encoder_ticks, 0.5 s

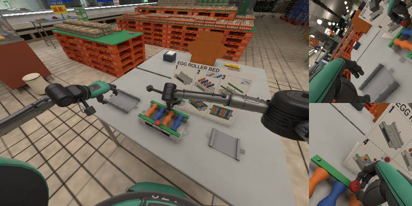R joints 82 21 -98 91 41 -82 98, 535 -24 78, 0 0 -100, 94 -34 0, 11, tips 11 33 123, 24 65 125, 6 55 122, -10 43 56, -22 42 51. L joints -15 69 11 128 50 -40 4, 475 297 174, 41 8 -91, -80 51 -32, 49, tips 15 -15 124, 24 -78 125, 6 -79 125, -10 -41 66, -21 -39 60. Torso joints 304. Base. Camera 111 9 541, 69 10 -72, 13 -99 -1
2981,2284,938,3081,2519,1115,3165,11,11,33,123,24,65,125,6,55,122,-10,43,56,-22,42,51,1877,2830,2175,3500,2619,1592,2088,49,15,-15,124,24,-78,125,6,-79,125,-10,-41,66,-21,-39,60,304,0,0,2048

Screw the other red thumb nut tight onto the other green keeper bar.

2995,2286,949,3095,2527,1107,3152,19,11,30,123,23,67,125,6,60,122,-10,43,56,-21,42,51,1874,2829,2178,3501,2620,1592,2087,49,15,-15,124,24,-77,125,6,-79,125,-10,-41,66,-21,-39,59,304,0,0,2049
